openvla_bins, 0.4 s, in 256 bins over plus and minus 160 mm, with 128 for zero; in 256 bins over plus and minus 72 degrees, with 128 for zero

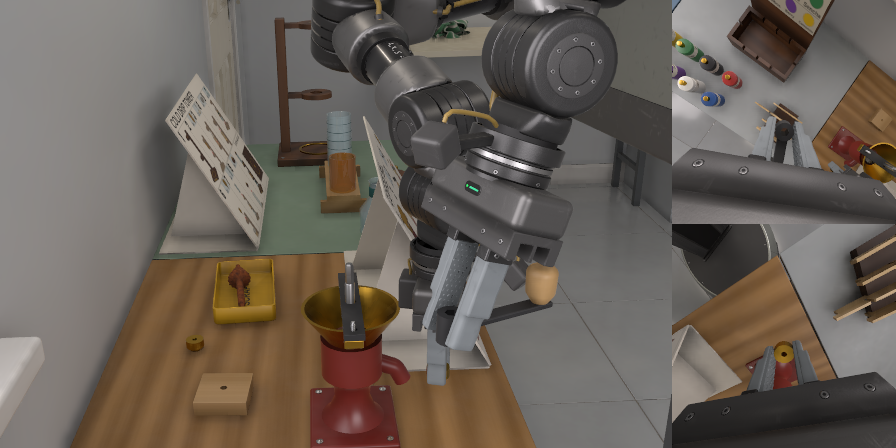R 118 163 904, 2 93 37, -24 37 -90, 25. L 88 77 605, -30 93 22, -42 -33 84, 23. Base. Camera 618, -3 -93 -38

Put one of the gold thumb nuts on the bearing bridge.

80 72 105 127 107 120 0 128 128 128 128 128 128 0 128 128 128
